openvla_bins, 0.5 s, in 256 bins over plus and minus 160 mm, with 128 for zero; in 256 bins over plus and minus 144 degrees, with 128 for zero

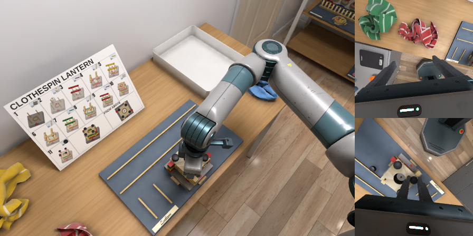R 45 175 823, -2 56 83, -14 82 -55, 26. L -287 367 461, -3 56 83, 37 -77 53, 128. Base. Camera 898, 3 -56 -83

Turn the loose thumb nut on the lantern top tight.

128 128 128 127 157 172 0 128 128 128 128 128 128 255 128 128 128
